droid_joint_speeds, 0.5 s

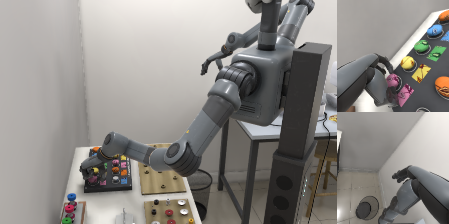R joints 18 140 -52 123 -34 14 155, 440 -416 306, 1 0 -100, 100 0 1, 96, tips 17 -13 122, 29 106 123, 6 107 125, -18 107 121. L joints 7 49 -31 92 13 -52 63, 567 381 23, 2 0 -100, -92 -38 -2, 18, tips 13 -22 106, 26 -69 108, 6 -45 64, -14 -42 57. Torso joints 688. Base. Camera -337 1243 818, 50 -78 -37, -84 -54 2

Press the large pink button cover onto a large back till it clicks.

[0.06, 0.00, -0.07, 0.02, 0.00, -0.01, -0.03, 0.00, 0.000, 0.000, 0.000, 0.000, 0.000, 0.000, 0.000, 0.000, 0.000, 0.000, 0.000, 0.000, -0.03, 0.08, 0.01, 0.12, 0.03, -0.06, 0.03, 0.76, -0.005, 0.034, 0.008, 0.002, -0.032, 0.012, 0.000, 0.000, 0.000, 0.000, -0.002, -0.001, 0.004, 0.000, 0.000, -0.002]
